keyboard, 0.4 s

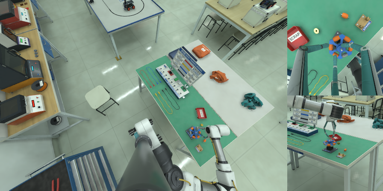R 577 1048 20, 1 100 0, -84 1 -55, 49, tips 0 -31 199, 26 16 199, -27 16 200. Base. Camera 1183, 0 93 36, 100 0 0

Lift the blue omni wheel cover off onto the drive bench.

> a14 f27 s9 e1 x1 middle 0 -1 0
